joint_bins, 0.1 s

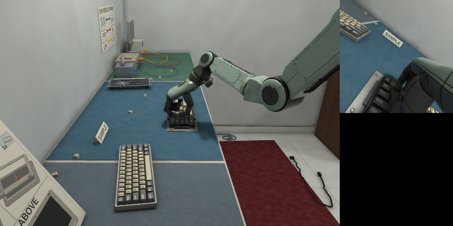R joints 63 29 69 32 -80 -58, 466 -487 30, 0 0 -100, 100 -8 0, 0, tips 23 43 129, 25 68 131, 8 53 89, -13 48 80. Torso joints 705. Base. Camera 548 537 505, -4 -91 -41, -100 5 0

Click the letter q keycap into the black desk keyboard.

128 128 128 128 128 128 1 128 128 128 128 127 128 128 128 128 128 128 128 128 128 128 128
